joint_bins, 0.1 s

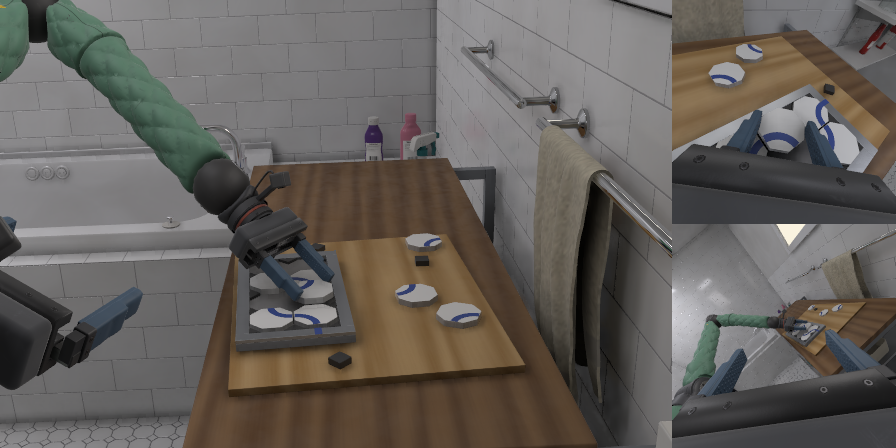R joints 46 24 -14 125 -83 70 12, 629 -50 1151, 8 99 -10, 91 -12 -41, 110. L joints -7 114 -14 124 -129 4 49, 686 477 897, 74 -38 -55, -46 -89 0, 60. Torso joints 512. Base. Camera 970 -573 1404, -21 91 -36, 98 21 -4

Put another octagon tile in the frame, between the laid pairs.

129 128 128 128 128 128 128 255 128 127 128 128 132 129 123 120 127 128 128 128
